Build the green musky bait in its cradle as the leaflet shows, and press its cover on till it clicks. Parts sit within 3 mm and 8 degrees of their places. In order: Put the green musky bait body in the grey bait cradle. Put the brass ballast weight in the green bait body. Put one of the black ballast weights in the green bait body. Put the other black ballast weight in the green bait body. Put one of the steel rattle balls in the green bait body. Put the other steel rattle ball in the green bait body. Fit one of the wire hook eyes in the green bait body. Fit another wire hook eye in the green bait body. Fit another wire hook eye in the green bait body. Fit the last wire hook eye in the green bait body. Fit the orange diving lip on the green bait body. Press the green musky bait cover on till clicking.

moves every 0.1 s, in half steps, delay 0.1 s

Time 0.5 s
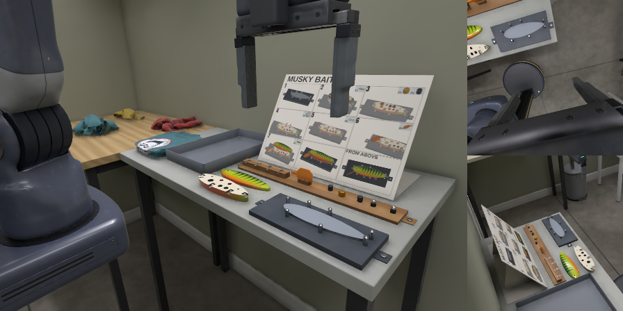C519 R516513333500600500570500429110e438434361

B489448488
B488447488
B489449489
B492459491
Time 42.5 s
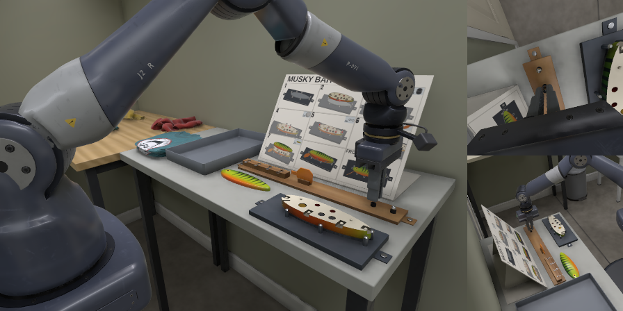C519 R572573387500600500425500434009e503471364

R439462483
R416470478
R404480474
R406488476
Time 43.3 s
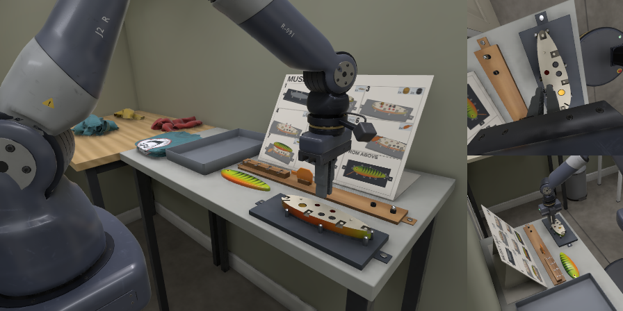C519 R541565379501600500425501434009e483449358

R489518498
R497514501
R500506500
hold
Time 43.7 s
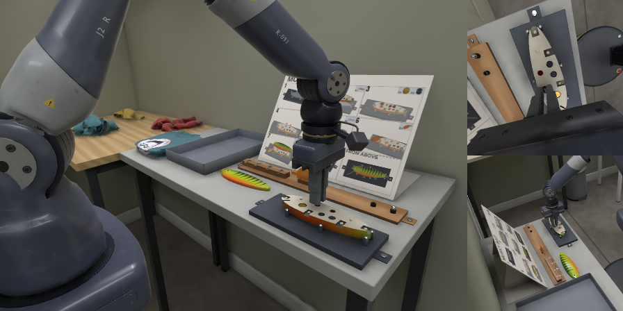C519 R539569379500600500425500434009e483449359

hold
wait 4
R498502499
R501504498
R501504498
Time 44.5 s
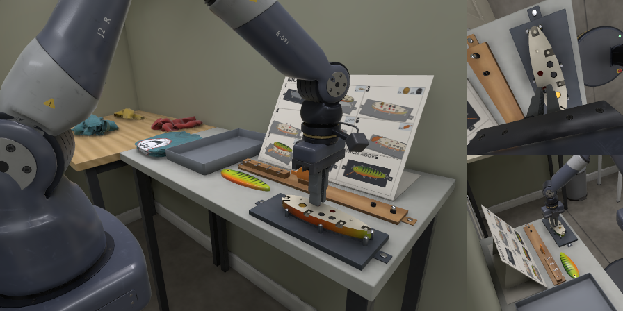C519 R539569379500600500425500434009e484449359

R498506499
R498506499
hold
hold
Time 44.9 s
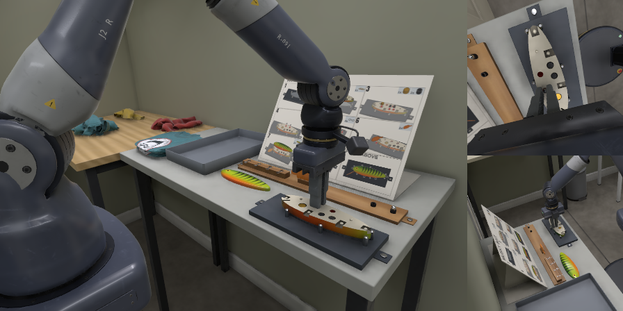C519 R539571379500600500425500434009e484450359

hold
R498498499500500500512
hold
hold
hold
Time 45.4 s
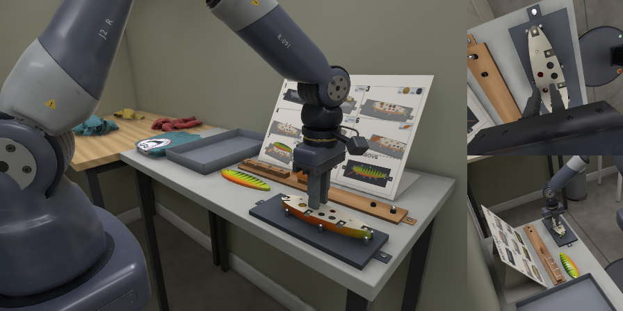C519 R539570379500600500425500434021e484450359

R498492499
R498482499
R510476499
R533478501
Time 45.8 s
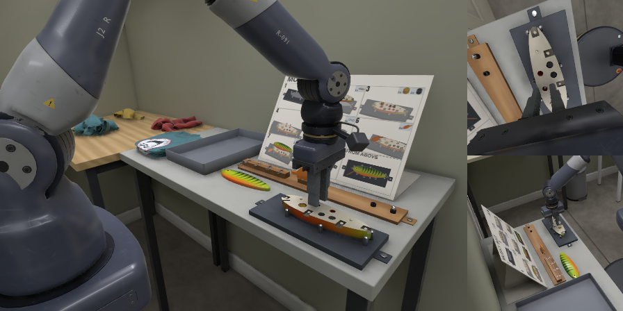C519 R539568379500600500425500434021e484449359

R558484500
R581488501
R595494501
R599500503
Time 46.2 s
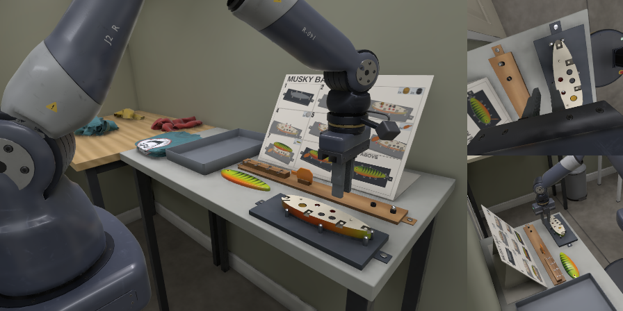C519 R554565379500600500425500434021e488453359

R597506502
R591510501
R572516500
R549522502
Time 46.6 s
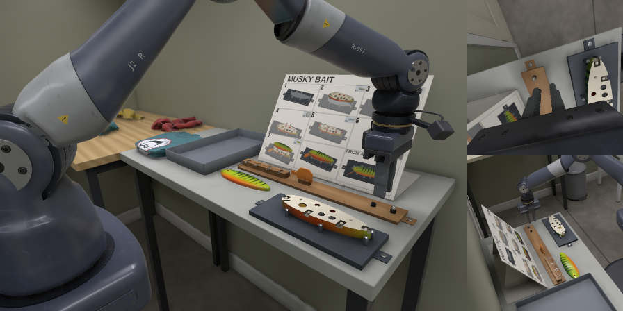C519 R574567380500600500425500434021e501466360

R529524500
R510518499
R500510500
hold
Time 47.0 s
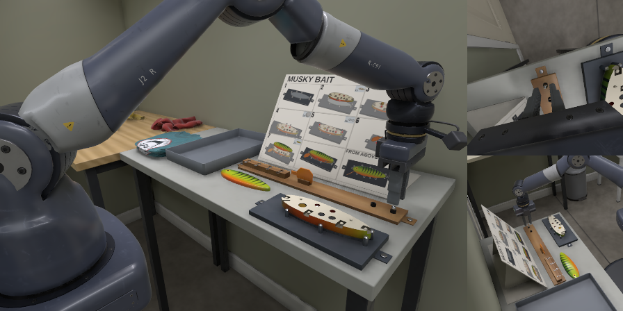C519 R579572380500600500425500434021e506474360

hold
R498498499
hold
R498504499
R498514499
R498518499
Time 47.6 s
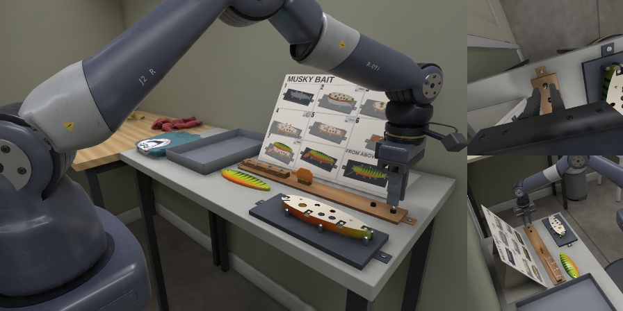C519 R579572380500600500425500434021e506474360

R498516499
R498510499
hold
hold
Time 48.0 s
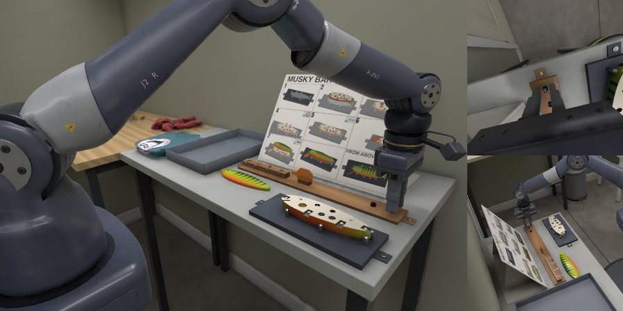C519 R579576380500600500425500434021e507476361

hold
R498498499500500500488
hold
hold
hold
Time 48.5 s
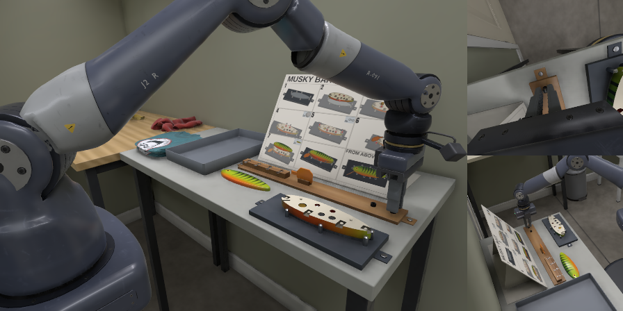C519 R579576380500600500425500434010e507476361

R498498499500500500497
hold
hold
R497486501
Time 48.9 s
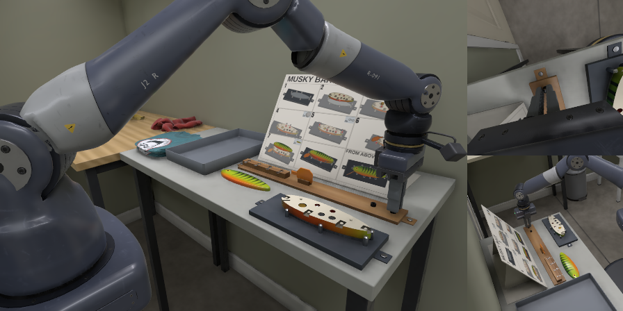C519 R579576380500600500425500434009e507476361

R496474499
R482464495
R463460490
R438462485
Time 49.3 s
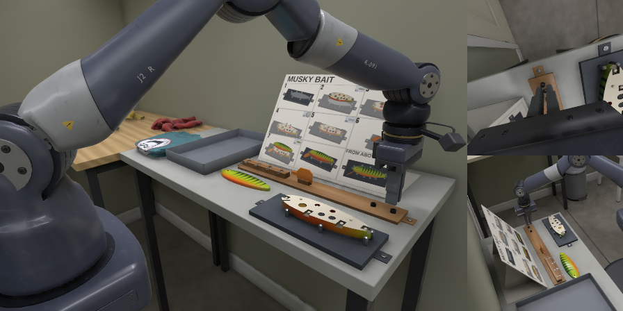C519 R577571379500600500425500434009e505473360

R414470481
R402478478
R403488479
R412496480
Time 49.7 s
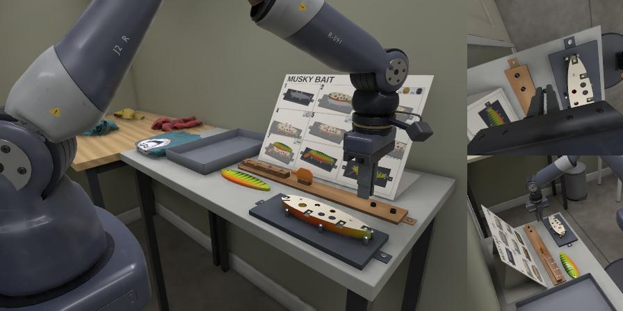C519 R559565375500600500425500434009e494458357

R427502483
R452508489
R473514494
R488516497
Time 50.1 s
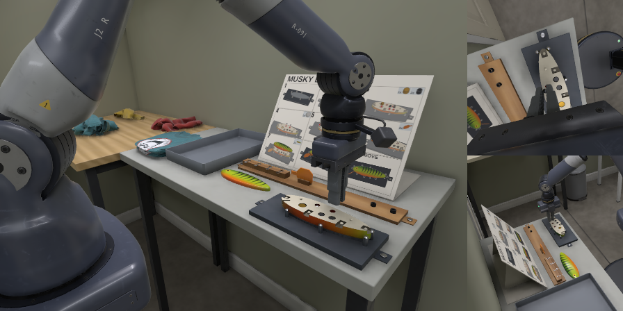C519 R545566373500600500425500434009e486450355

R497514498
R500510500
hold
hold
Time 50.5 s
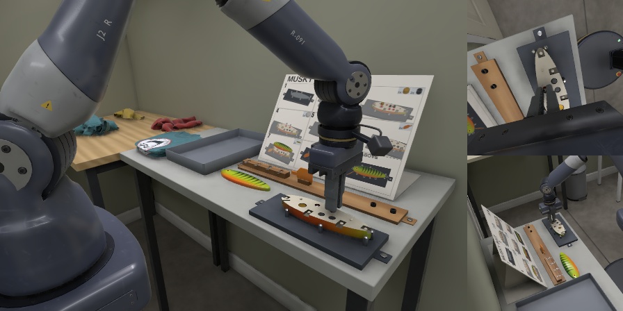C519 R545569372500600500425500434009e486450356

R498498499
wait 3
R498500499
R498502499
R498506499
R500508500
R500506500
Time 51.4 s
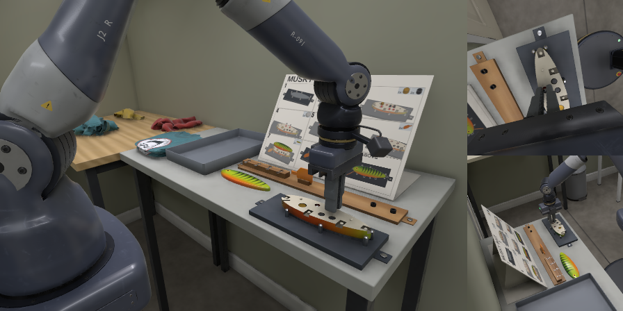C519 R545570372500600500425500434009e487451356

hold
hold
R498498499500500500514
hold
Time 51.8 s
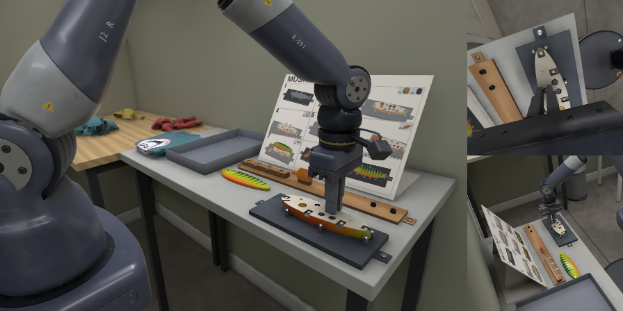C519 R545570372500600500425500434009e487451356

hold
hold
R498498499
R498488499
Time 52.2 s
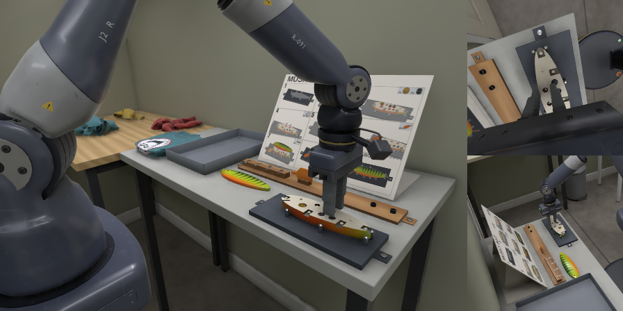C519 R545570372500600500425500434023e487451356

R496476502
R489474524500492500500
R477476549500480500500
R464480575500464500500
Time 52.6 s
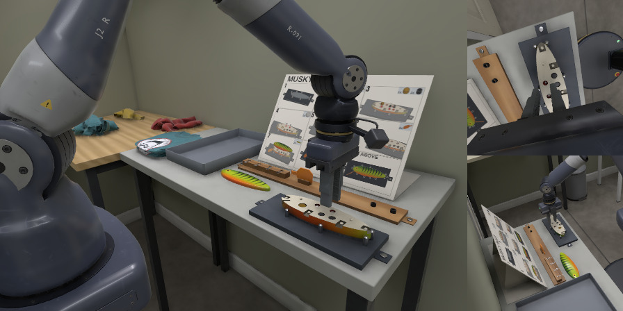C519 R543566376500600500428500430023e485449356

R457486589500450500500
R455490600500440500500
R455494600500434500500
R454496601500428500500
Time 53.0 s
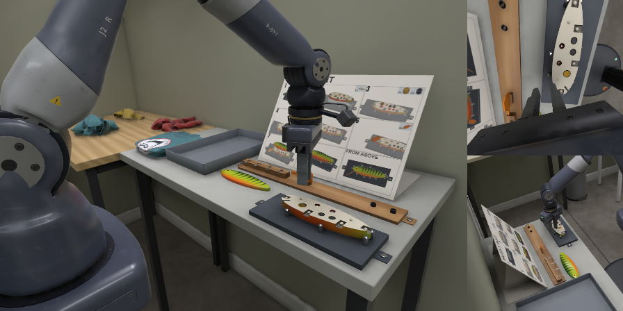C519 R535563396500600499460500408023e479448365

R454498597500426500500
R454500597502426501500
R454504597502426501500
R456506598502430501500
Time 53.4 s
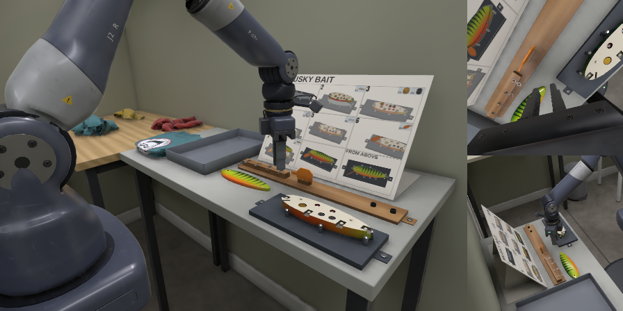C519 R525563417500600499514499401023e475449375

R453508599500434500500
R456512595501442498500
R459516586502452501500
R471522562502470501500
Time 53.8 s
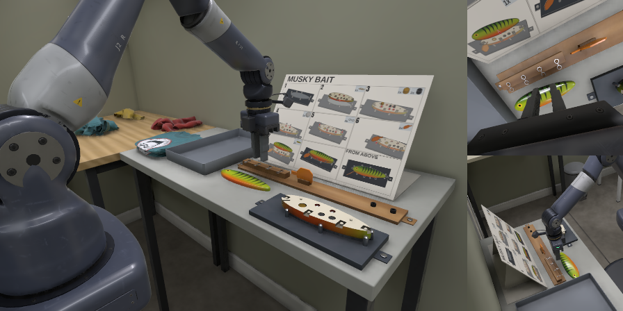C519 R516566438501600499557499418023e472454386

R479524542502482501500
R492520519
R498516503
R499506497501500498500
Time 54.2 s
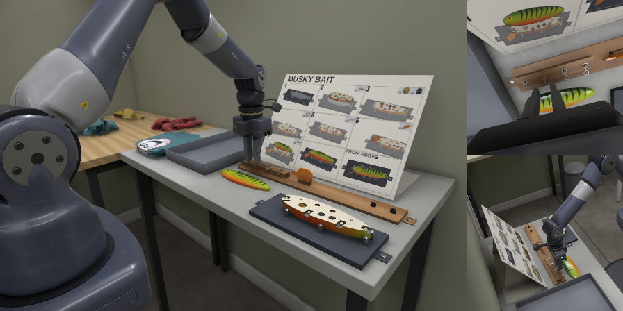C519 R512571447500600500567500426023e472459393

hold
R499498497
hold
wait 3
R502498497
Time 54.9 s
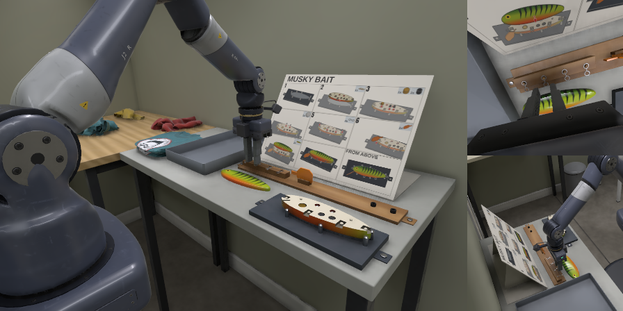C519 R512572446500600500567500426023e472460394

hold
hold
hold
R499506497500502500496
R499512494500504500500
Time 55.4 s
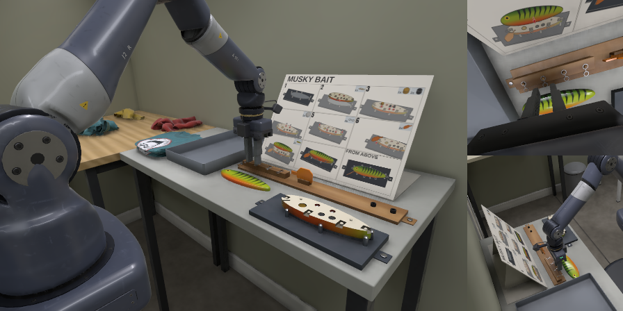C519 R512572446500600500567500426023e472460393

R499514494500504500500
R501512496502504501500
hold
hold
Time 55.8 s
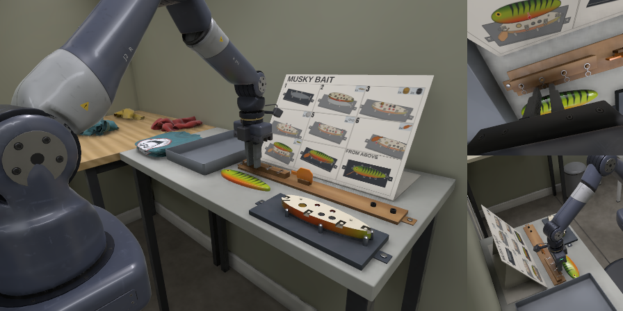C519 R512574446500600500565500424019e473461394

hold
hold
R498498499500500500490
hold
hold
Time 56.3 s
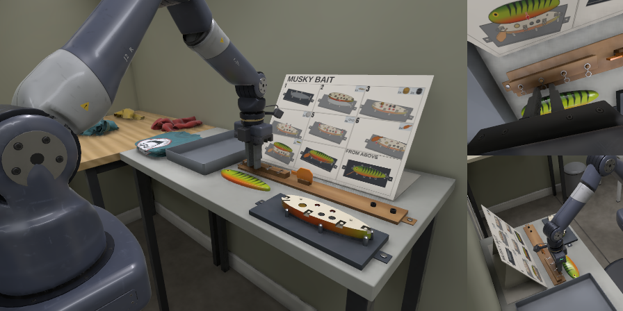C519 R512575446500600500565500424015e473461394

hold
hold
R499500497500500500497
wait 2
R499486497
R502472494500502500500
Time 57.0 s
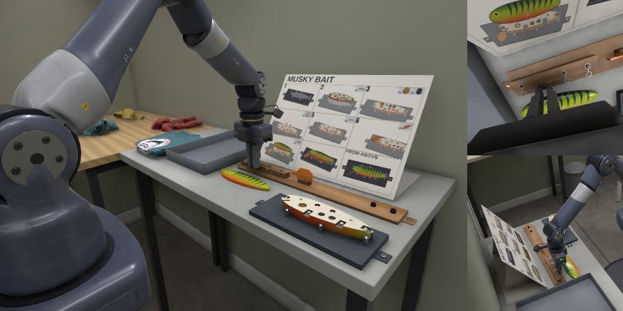C519 R512575446500600500565500424010e473461394

R505464474500516500500
R508464448500534500500
R512470428500554500500
R515478416500570500500
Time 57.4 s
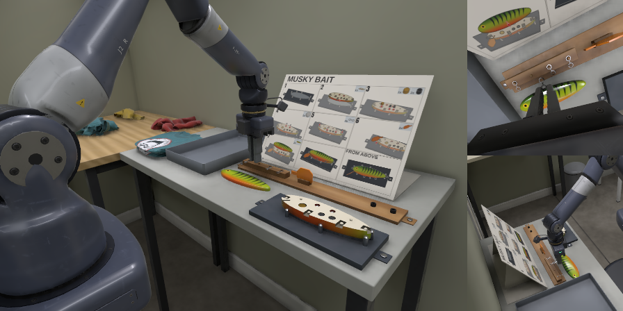C519 R514567438500600500550500413010e471456389

R514486418500576500500
R513490420500578500500
R512494424500578500500
R513496422500580500500
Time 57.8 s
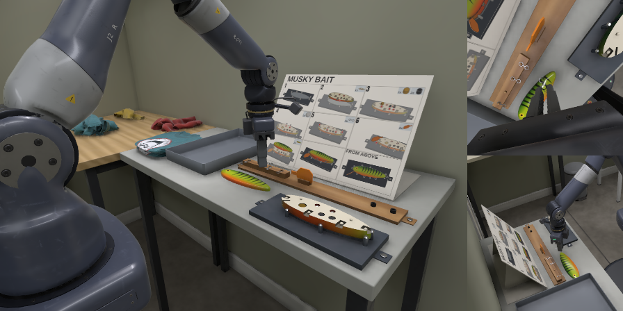C519 R517565421500600500496500400010e471449379

R513500420500578500500
R513500420500576500500
R514504418500570500500
R513506422500560500500
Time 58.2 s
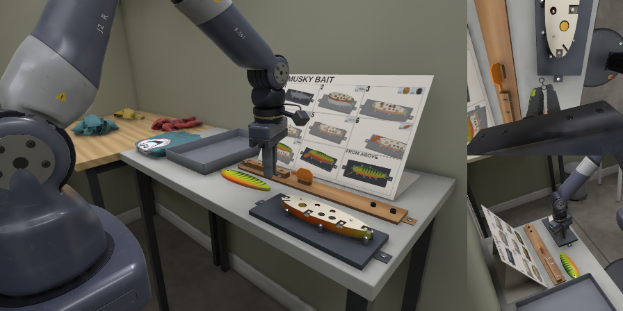C519 R520565405500600501442501418010e472445371

R510512442499540502500
R506516466500520500500
R502518482
R500516493
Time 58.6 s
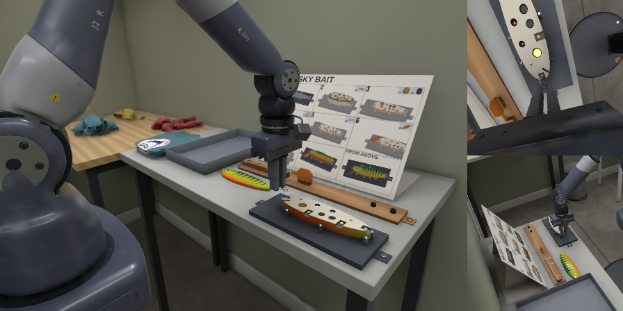C519 R521568394500600501423501436010e474445365

R498510499
hold
hold
hold
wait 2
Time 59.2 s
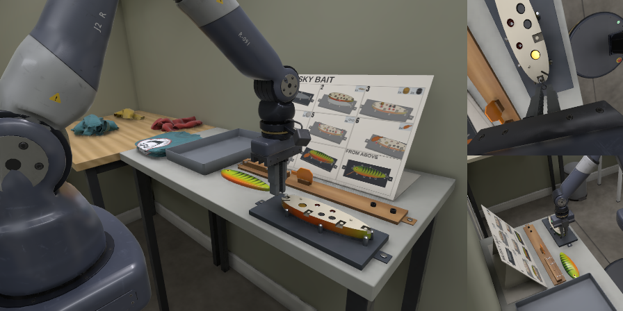C519 R521570394500600501423501436010e475445366

hold
hold
hold
R500500500
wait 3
R500500500
R501504498
R501506496
R501506496
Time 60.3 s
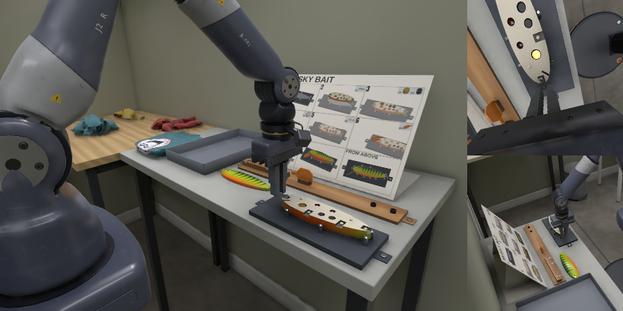C519 R522571394500600501423501436010e475446366

R498506499
hold
R500502500
R502502501
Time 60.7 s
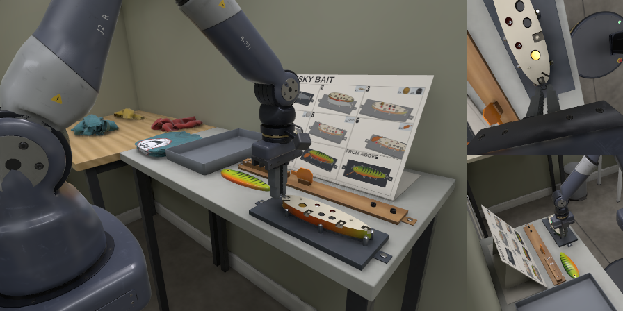C519 R522572394500600501423501436010e476446366

R502502501
R501502498
R501500496501500503500
R499500494506500506500
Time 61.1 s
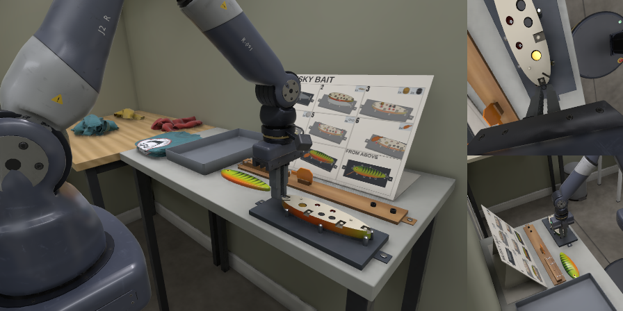C519 R522572394500600501423501436010e477447367

R501500496514500512500
R499498497523500520500
R500496500521500519500
R500498500511500509500
